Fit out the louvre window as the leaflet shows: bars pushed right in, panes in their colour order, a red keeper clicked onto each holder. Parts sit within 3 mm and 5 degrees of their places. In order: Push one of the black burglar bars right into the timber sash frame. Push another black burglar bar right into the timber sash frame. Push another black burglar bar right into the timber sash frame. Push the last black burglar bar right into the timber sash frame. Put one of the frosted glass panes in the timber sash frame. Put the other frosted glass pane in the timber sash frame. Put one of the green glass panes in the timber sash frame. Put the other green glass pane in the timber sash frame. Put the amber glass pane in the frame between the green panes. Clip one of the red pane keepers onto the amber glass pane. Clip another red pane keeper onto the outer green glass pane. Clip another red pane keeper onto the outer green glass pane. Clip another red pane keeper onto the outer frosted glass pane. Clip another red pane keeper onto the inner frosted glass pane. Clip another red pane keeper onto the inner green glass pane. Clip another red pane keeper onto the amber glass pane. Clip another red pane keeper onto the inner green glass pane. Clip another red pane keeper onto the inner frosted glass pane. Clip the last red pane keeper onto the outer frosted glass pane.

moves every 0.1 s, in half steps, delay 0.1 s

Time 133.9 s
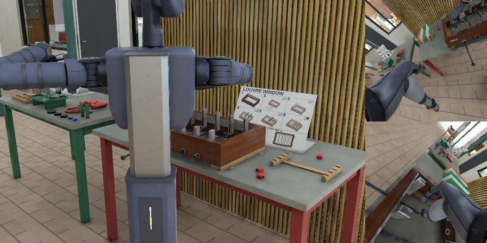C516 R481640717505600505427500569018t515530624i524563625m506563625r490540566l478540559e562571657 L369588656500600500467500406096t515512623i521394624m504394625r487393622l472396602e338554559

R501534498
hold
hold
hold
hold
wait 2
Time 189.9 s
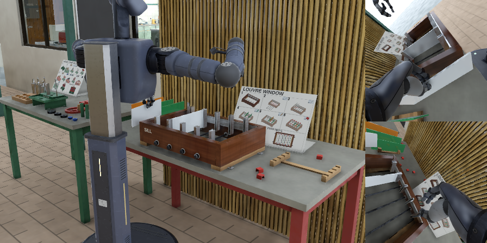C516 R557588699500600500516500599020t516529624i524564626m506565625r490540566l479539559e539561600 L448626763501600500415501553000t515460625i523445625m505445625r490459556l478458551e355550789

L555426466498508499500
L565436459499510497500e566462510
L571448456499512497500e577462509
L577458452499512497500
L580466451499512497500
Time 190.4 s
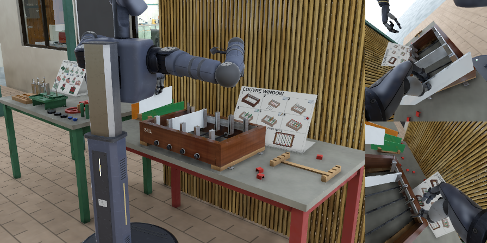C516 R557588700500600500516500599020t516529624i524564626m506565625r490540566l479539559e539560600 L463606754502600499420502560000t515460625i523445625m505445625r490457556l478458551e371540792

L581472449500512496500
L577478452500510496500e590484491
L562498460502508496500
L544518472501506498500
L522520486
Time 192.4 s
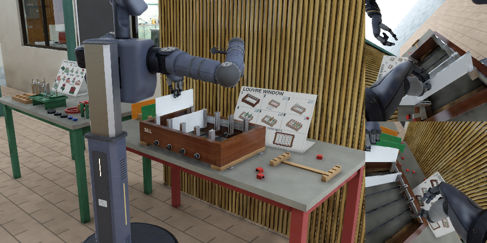C516 R557588700500600500516500599020t516529624i524564626m506565625r490540566l479539559e539561600 L487609739506600500430504571000t515460625i524445625m505445625r490457556l478458551e399543791

L495508496e501492498
L498516499499500502500e503500499
L503522503
L506522505497500503500
L503516503
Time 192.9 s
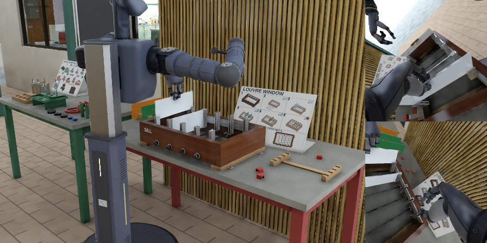C516 R557588700500600500516500599020t516529624i524564626m506565625r490540566l479539559e539561600 L486612739505600499429504571000t515460625i524445625m505445625r490457556l478458551e400543791

hold
hold
hold
hold
hold
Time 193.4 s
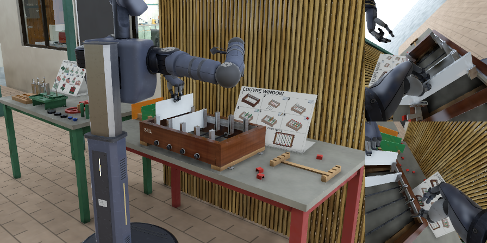C516 R557588700500600500516500599020t516529624i524564626m506565625r490540566l479539559e539561600 L487614739504600498429504571000t515460625i524445625m505445625r490457556l478458551e401546791

L500522500
L500546500501498503500
L499560497
L501560498500500500500e514526498
L498552499
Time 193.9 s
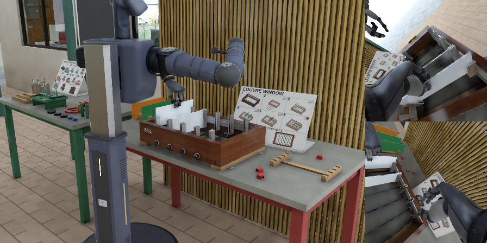C516 R557588700500600500516500599020t516529624i524564626m506565625r490540566l479539559e539561600 L487624739502600498429503570000t514460625i524445625m505445625r490457556l478458551e403550791

L497540501
L498530499
L500520500
L500510500
hold
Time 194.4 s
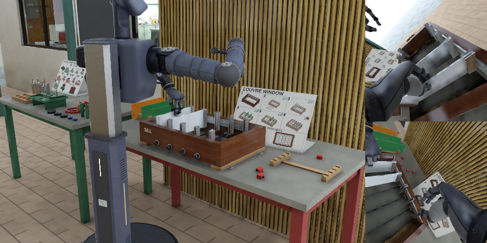C516 R557588700500600500516500599020t516529624i524564626m506565625r490540566l479539559e539561600 L487633740503600498429504570000t514460625i524445625m505445625r490457556l478458551e404556791

Lt501486495i497509497
hold
L498504499t501489496i498506497m500506497
Lt500496499i500502499m500502499
Lt500501500i501499500m500499500
Lt500502500i501498500m500498500
Lt500503500i501496500m500496500
L500502500t500504500i500496500m500496500
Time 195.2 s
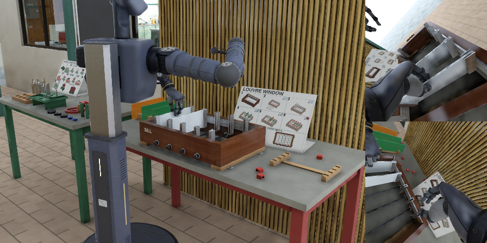C516 R557588700500600500516500599020t516529624i524564626m506565625r490540566l479539559e539561600 L487633739503600498429504570004t514463625i524443625m506443625r490457556l478458551e404556791

Lt501507500i500494500m500494500r500502504l500501504
Ll500501503
Lt501503500r500502507l501502506
Lm501499500r500500504l500501503
L500496500r500500504l500500503
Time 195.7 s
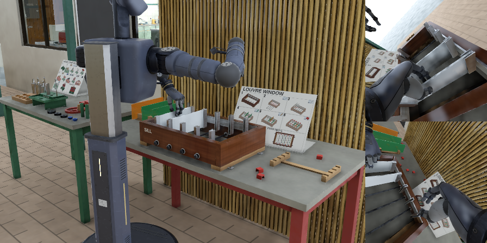C516 R557588700500600500516500599020t516529624i524564626m506565625r490540566l479539559e539561600 L487633739503600498429504570017t515469625i524437625m506437625r490459562l478460556e404556791

L499468502l500500502
L496442509r500500502e483458503
Re502502501 L488438536r500500502
L482454564l501500501
L476480586499498502500r500501501
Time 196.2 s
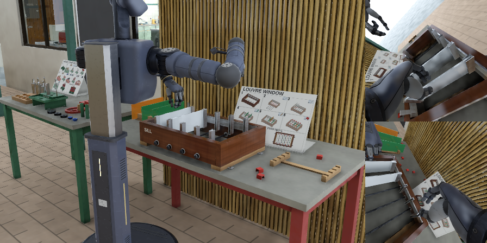C516 R557588699500600500516500599020t516529624i524564626m506565625r490540566l479539559e539561600 L485622745503600498429503570017t515469625i524437625m507437625r490459565l478461558e400550792

L470504594501498503500
L471512597
L471514597501498503500e459514503
L472514595e464512501
L472514595e471514500
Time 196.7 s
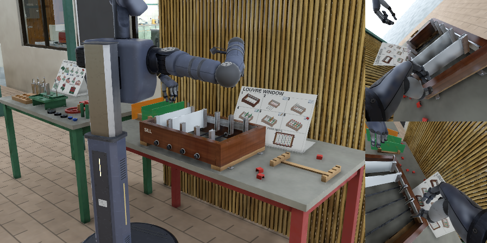C516 R557588700500600500516500599020t516529624i524564626m506565625r490540566l479539559e539560600 L477622770502600499428502569017t515469625i524437625m507437625r490460566l479460559e386555794

Re502504501 L471514597502498501500e480512500
L471514597
L471512597501500503500
L473514591501500503500
L479530570
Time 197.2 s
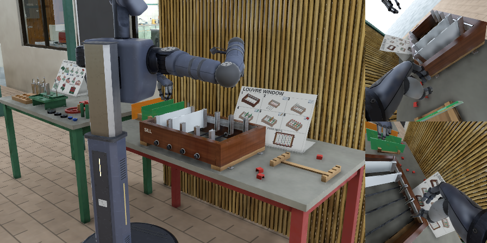C516 R557588700500600500516500599020t516529624i524564626m506565625r490540566l479539559e539560600 L469625796501600499427501568017t515469625i524437625m507437625r490460566l479460559e380560794

L485542546502498501500
L494532523e509508500
hold
hold
L499502497502500501500
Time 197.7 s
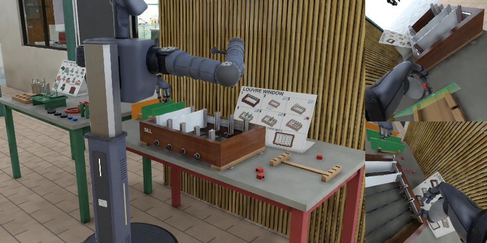C516 R557588700500600500516500599020t516529624i524564626m506565625r490540566l479539559e539560600 L467631805500600499427500568017t515469625i524437625m507437625r490460566l479460559e382564793

hold
B501500500
B510500500
B525500500
B537500500
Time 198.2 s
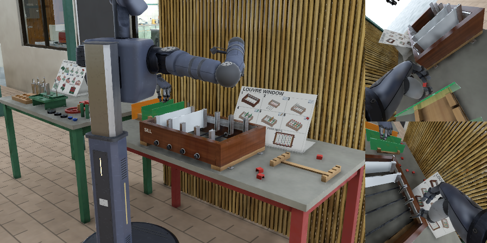C516 R558588701500600500516500599020t516529624i524564626m506565625r490540566l479539559e540560602 L467631806500600501427500568017t515469625i524437625m507437625r490460566l479460559e383564795

B542500500
B537500500
B522500500
hold
hold
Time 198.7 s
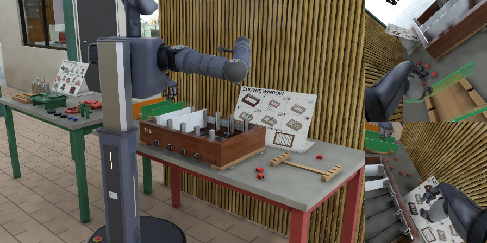C516 R567589719499600499516501599020t516529624i524564626m506565625r490540566l479539559e548560618 L476633824499600499427500568017t515469625i524437625m507437625r490460566l479460559e391564811

hold
hold
L505508509
hold
hold
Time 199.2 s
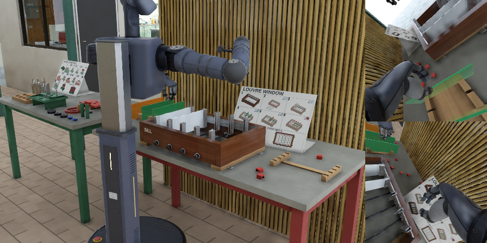C516 R566588718500600499516501599020t516529624i524564626m506565625r490540566l479539559e548560617 L476632823500600500427500568017t515469625i524437625m507437625r490460566l479460559e391564810

hold
hold
hold
L501530503
L500554500
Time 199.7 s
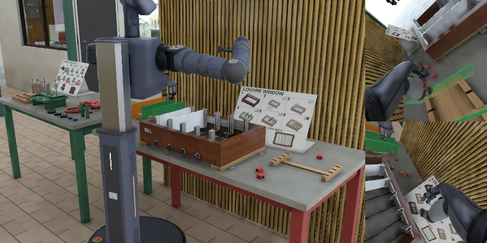C516 R566588717500600500516500599020t516529624i524564626m506565625r490540566l479539559e548560618 L475632822500600500427500568017t515469625i524437625m507437625r490460566l479460559e391564811

L499554497
L498542499
L500536500
L500532500
L500518500
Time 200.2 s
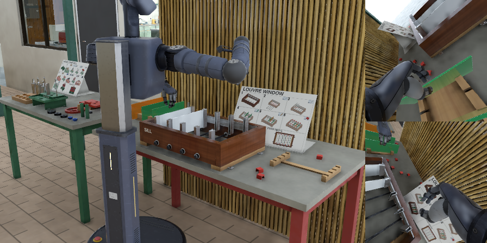C516 R566588717500600500516500599020t516529624i524564626m506565625r490540566l479539559e548560618 L475644822500600500427500568017t515469625i524437625m507437625r490460566l479460559e393571809

L500508500
hold
Lt500494500i500505500m500505500
hold
Lt500494500i499505500m500505500
Lt500494500i499505500m500506500
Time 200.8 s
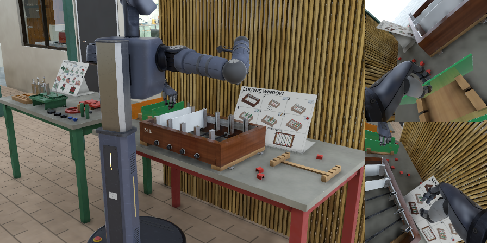C516 R566588717500600500516500599020t516529624i524564626m506565625r490540566l479539559e548560618 L475645822500600500427500568008t515464625i524441625m507441625r490460566l479460559e393572809

Lt500494500i500505500m500505500
Lt500494500i500505500m500506500
Lt500495499i500501500m500502499
Lt501490496i499503498m499504497r500500499
Lt501484494i499505497m499506496r500500497l500500497
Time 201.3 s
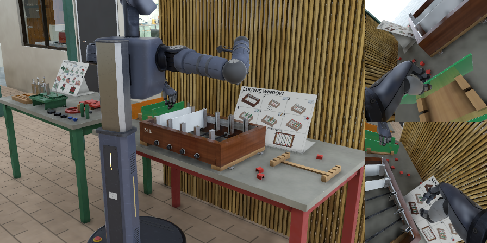C516 R566588717500600500516500599020t516529624i524564626m506565625r490540566l479539559e548560618 L475645822500600500427500568002t515461626i524445626m507445626r490460566l479460559e393572809

Lt501483493i498508497m499508496
Lr500500497
L500482500r500500497l501500498e494478504
L500450500l501499498e486460507
L503418499501498498500r500500497l500499498e481450509
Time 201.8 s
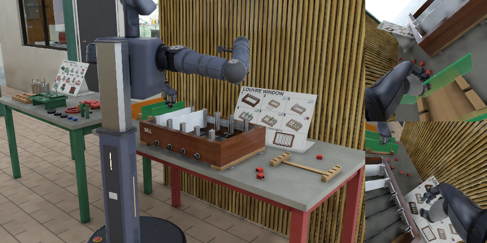C516 R566588717500600500516500599020t516529624i524564626m506565625r490540566l479539559e548560618 L475643822500600500427500568000t515460625i523445626m506445626r491460561l479460555e393571809

L507400494500496500500e481446507
L517396488498494499500t502484494r499500497l500500498e491444505
Re502498501 L528402478498488499500e497444501
L542414466500482500500r500499498l500499498e504446502
L553426456500476500500e515448500
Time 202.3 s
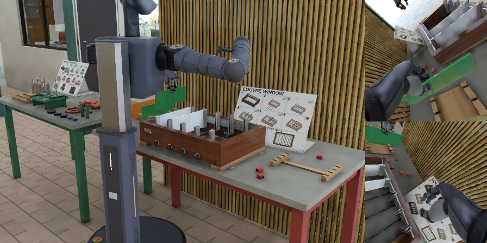C516 R565588717500600500516500599020t516529624i524564626m506565625r490540566l479539559e548560618 L480617819500600500422500562000t515460625i523445626m506445626r490460558l479459553e390557811

L566436451501472498500e525448498
L572454445501470498500r499499499l500499499e533450495
L578462441502468496500e545446492
L579470437500466496500e554442487
L579472437499464497500r500498499
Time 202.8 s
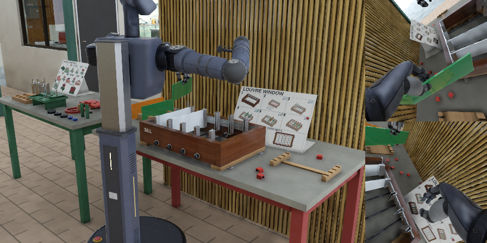C516 R566588717500600500516500599020t516529624i524564626m506565625r490540566l479539559e548560618 L499603805502600501408501539000t515460625i523445626m506445626r490459556l478458551e398544810

L579472437501464498500
L579470437501464498500e578422459
L579470437502464496500e584418446
L569484446502468496500e579434444
L552510458499476497500e562470460
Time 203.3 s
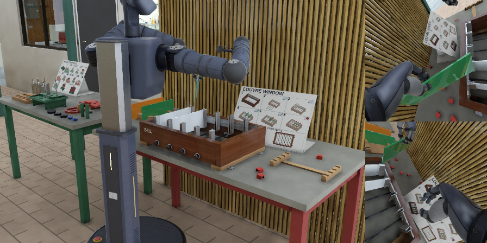C516 R566588717500600500516500599020t516529624i524564626m506565625r490540566l479539559e548560618 L521596788503600502400503507000t515460625i523445626m506445626r490457556l478458551e418526801

L531520477499484497500e538496480
L512512492e516504494
Le503500499
hold
hold
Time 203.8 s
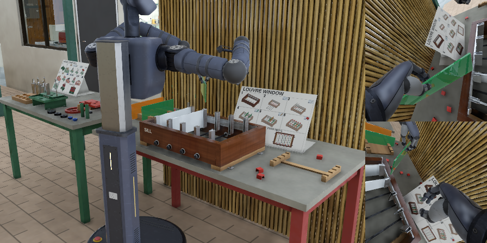C516 R566588717500600500516500599020t516529624i524564626m506565625r490540566l479539559e548560618 L527599784504600502400504498000t515460625i523445626m506445626r490457556l478458551e427523796

hold
hold
B499500494
B497500484
B495500471
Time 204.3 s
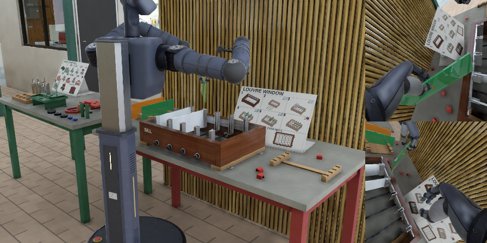C516 R566588716500600500517501598020t516529624i524564626m506565625r490540566l479539559e547560617 L528599783504600502400504499000t515460625i523445626m506445626r490457556l478458551e428523796

R501502494 L501500494 B493500460
R501502494 B491500450
L500500496 B489501442
R497500497 L499498497 B488501434
B487501429
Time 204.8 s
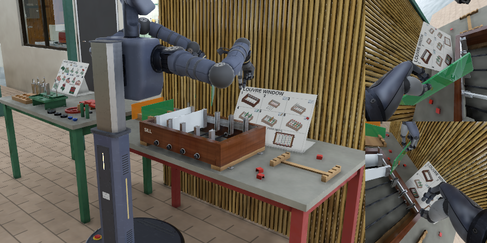C516 R566588687500600500534501594020t516529624i524564626m506565625r490540566l479539559e533560596 L541599760504600501401504516000t515460625i523445626m506445626r490457556l478458551e443523792

B487501425
R498502499 B486501422
B486501422
B486501423
B486501426
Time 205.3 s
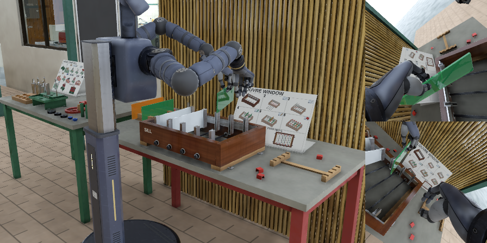C516 R557588643500600500560500580020t516529624i524564626m506565625r490540566l479539559e498560566 L553599720504600500410504544000t515460625i523445626m506445626r490457556l478458551e468523779

Lt501485495 B487501430
B489501437
B490501445
B491501454
B493500464
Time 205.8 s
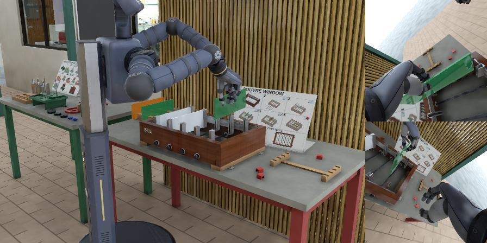C516 R539588610500600500577500564020t516529624i524564626m506565625r490540566l479539559e462560548 L553599686504600499423504564000t515460625i523445626m506445626r490457556l478458551e486523762

R500502504 L498500504 B496500476
B498500487
L502500505
R503502503 L500500504
hold
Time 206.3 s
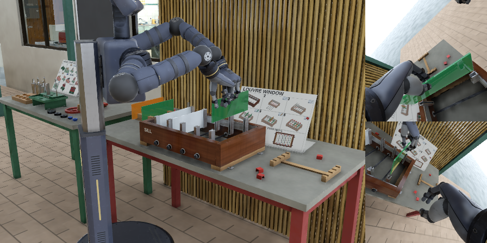C516 R533588602500600500581500559020t516529624i524564626m506565625r490540566l479539559e450560544 L552599677504600499427504569000t515460625i523445626m506445626r490457556l478458551e490523756

hold
hold
L494528499501500498500e507524508
L491554500501502498500e513544515
L493550501e512544512
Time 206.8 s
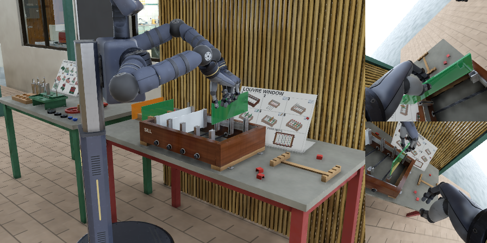C516 R533588602500600500581500559020t516529624i524564626m506565625r490540566l479539559e450560544 L551603677505600499428504569000t515460625i523445626m506445626r490457556l478458551e491525757

L499526502e506524507
L498516499e503512503
L498512499
L497508497
L495506496
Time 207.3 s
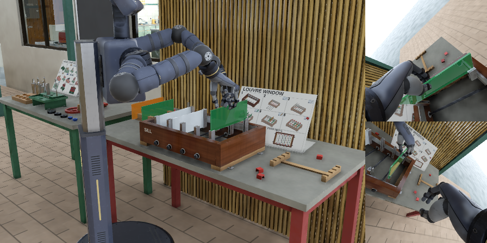C516 R533588602500600500581500559020t516529624i524564626m506565625r490540566l479539559e450560545 L551609677505600499428504569000t515460625i523445626m506445626r490457556l478458551e493533758

L495508497
L496514500
L499522502497500501500
L503524503497500503500
L505516504
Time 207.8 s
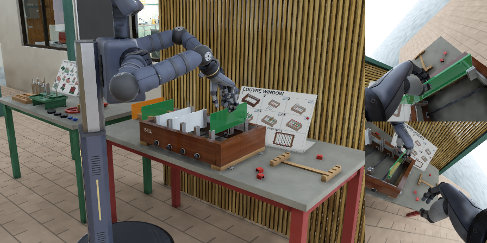C516 R533588602500600500581500559020t516529624i524564626m506565625r490540566l479539559e450560545 L551613677505600498428504569000t515460625i523445626m506445626r490457556l478458551e494535758

L501506503
hold
hold
hold
hold
L499522497502500501500e503514499
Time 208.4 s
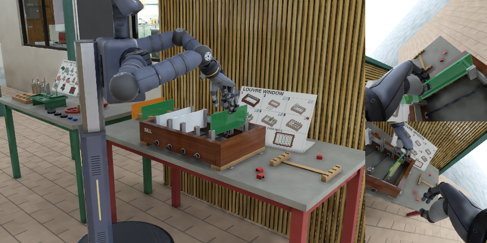C516 R533588602500600500581500559020t516529624i524564626m506565625r490540566l479539559e450560545 L551615677504600498428504569000t515460625i523445626m506445626r490457556l478458551e494537759

L499544497504500500500e508538497
L499558497
L500556500
L498550499
L498538499e502532501
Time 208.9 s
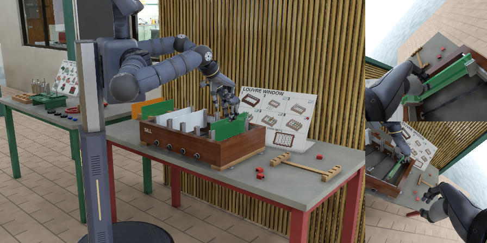C516 R533588602500600500581500559020t516529624i524564626m506565625r490540566l479539559e450560545 L551626677503600500428503569000t515460625i523445626m506445626r490457556l478458551e496546757

Re502498501 L500526500e499532506
L499518502e500528509
Re500494500 L499508502e500510504
hold
Lt502485494i498508496
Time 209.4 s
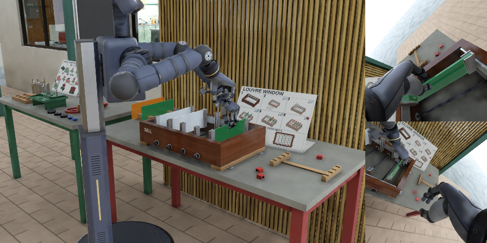C516 R533588602500600500581500559020t516529624i524564626m506565625r490540566l479539559e450560545 L551633677504600499428503569000t515460625i523445626m506445626r490457556l478458551e496554758

hold
L498504499t502488496i499506497m500506497
Lt501496499i500502500m500502499
Lt500501500i500499501m500499500
L500502500t500502500i500498500m500498500
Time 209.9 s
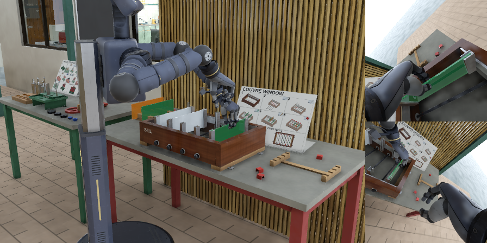C516 R533588603500600500581500559020t516529624i524564626m506565625r490540566l479539559e450560545 L551633677504600500428503569001t515461625i523445625m507445626r490457556l478458551e496554758

Lt500503500i500497500m500497500
Lt500504500i500495500m500496500
Lt500508500i500494500m500494500r500502504l501502503
Lt500506500l501503504
Lr500502507l500501504
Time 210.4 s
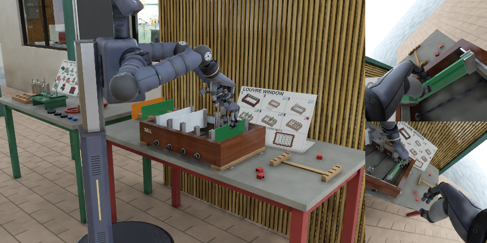C516 R533588602500600500581500559020t516529624i524564626m506565625r490540566l479539559e450560545 L551633677504600500428503569012t515466625i523439626m507440626r490458556l478458551e496554758

Ll500501502
L497496501r500500504l500500502
L497466503t500500499r500500502
L495436511r500500502l500500502
L479434536r500500502e480444544
